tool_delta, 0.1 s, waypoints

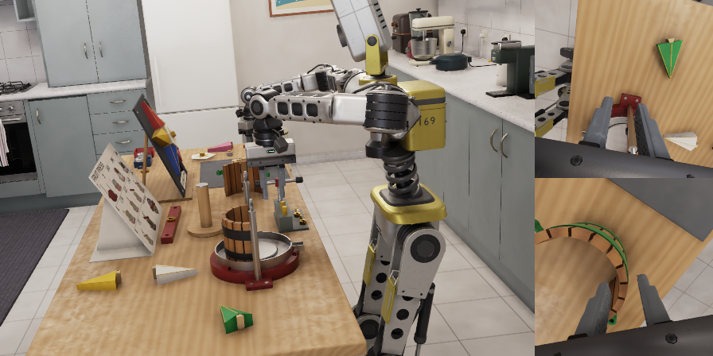R -95 615 2359, 0 100 0, 66 0 75, 33. L -25 484 1457, 0 100 0, -100 0 -8, 27. Base. Camera 776, -2 29 96, 100 8 0

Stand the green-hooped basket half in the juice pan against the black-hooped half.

R500500505500500499499 L500499500500500500500 B500500500
